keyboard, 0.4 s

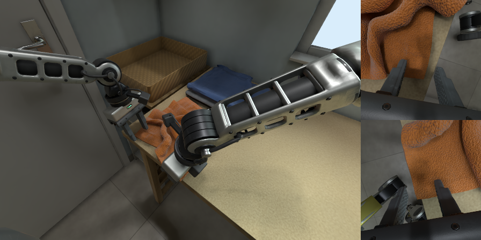R -5 413 212, -19 97 17, 67 0 75, 44. L -136 414 347, 23 97 -12, -56 4 -83, 46. Base. Head 14 46. Camera 444, 0 72 69, 100 0 0

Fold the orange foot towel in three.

R> f13 L> f13
